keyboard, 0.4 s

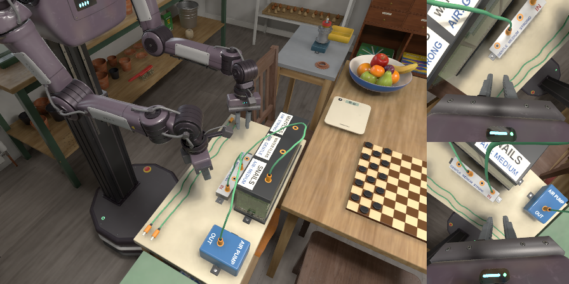R -29 665 508, 17 98 4, 25 0 -97, 22. L 100 716 759, 2 99 -17, -99 0 -11, 23. Base. Camera 835, -1 73 69, 100 1 0

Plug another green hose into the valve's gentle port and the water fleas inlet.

R> a59 f40 s40 k3 q13 j8 L> d21 f5 w28 i8 e13
